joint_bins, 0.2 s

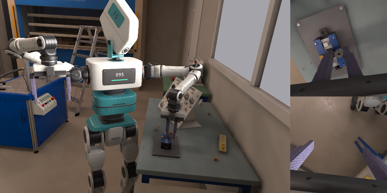R joints 17 118 11 120 -52 99 -148, 283 -370 325, 0 0 -100, 0 100 0, 128. L joints 103 53 -115 118 -90 74 -158, 396 232 69, 1 0 -100, 65 76 0, 28. Torso joints 402. Base. Camera 1260 -378 678, -84 42 -33, 43 90 6

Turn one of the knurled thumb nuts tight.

128 127 127 129 127 127 128 255 129 127 126 128 128 127 201 57 129 128 128 128
